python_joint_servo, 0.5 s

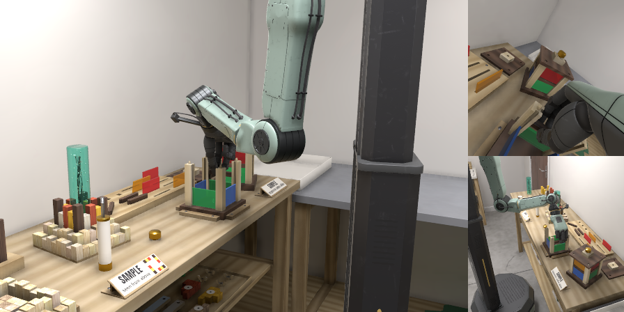R joints 44 1 106 -33 -86 58, 335 -395 92, 0 -3 -100, -28 -96 3, 8, tips 20 42 148, 31 69 150, 9 69 149, -13 51 67. Torso joints 834. Base. Camera -4 1083 467, 19 -96 -21, -98 -19 1
arm.servo_j([0.772, 0.009, 1.843, -0.583, -1.505, 1.020])
arm.gripper.move(0.008)
arm.move_thumb(0.020, 0.042, 0.148)
arm.move_index(0.031, 0.069, 0.150)
arm.move_middle(0.009, 0.069, 0.149)
arm.move_ring(-0.013, 0.051, 0.067)
torso.move(0.834)
base.move(0.000, 0.000, 0.000)

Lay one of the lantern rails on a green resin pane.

arm.servo_j([0.773, 0.002, 1.794, -0.587, -1.455, 1.053])
arm.gripper.move(0.000)
arm.move_thumb(0.022, 0.058, 0.143)
arm.move_index(0.029, 0.060, 0.147)
arm.move_middle(0.008, 0.062, 0.146)
